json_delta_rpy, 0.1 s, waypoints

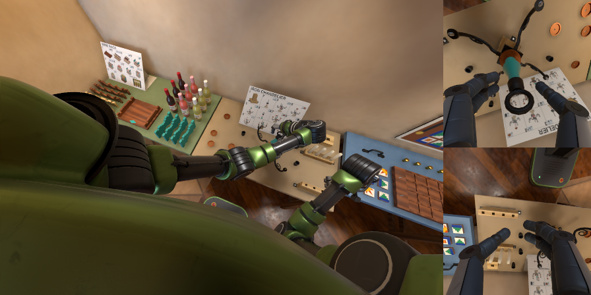R 402 -400 1140, -1 3 -100, -21 98 4, 22, tips 0 -20 146, 12 19 146, -12 19 146. L 576 -118 1110, 16 11 -98, 37 92 16, 60, tips 0 40 146, 12 -37 146, -12 -38 147. Base. Camera 90 20 1828, 39 16 -91, 38 -92 0

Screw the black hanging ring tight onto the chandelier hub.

{"right": {"position": {"x": -0.2, "y": 0.4, "z": 0.1}, "rotation": {"roll": -0.1, "pitch": 0.0, "yaw": 0.0}, "grip": 0.18, "thumb": {"thumb_x": 0.0, "thumb_y": -0.7, "thumb_z": -0.4}, "index": {"index_x": 0.0, "index_y": 0.1, "index_z": 0.0}, "middle": {"middle_x": 0.0, "middle_y": 0.4, "middle_z": 0.0}}, "left": {"position": {"x": 5.0, "y": -0.1, "z": -2.6}, "rotation": {"roll": -9.8, "pitch": 4.5, "yaw": 6.9}, "grip": 0.47, "thumb": {"thumb_x": 0.0, "thumb_y": 0.2, "thumb_z": -0.1}, "index": {"index_x": 0.0, "index_y": -0.2, "index_z": -0.2}, "middle": {"middle_x": 0.0, "middle_y": 0.7, "middle_z": -0.1}}, "base": {"forward": -0.4, "left": 0.1, "turn_left": 0.0}}
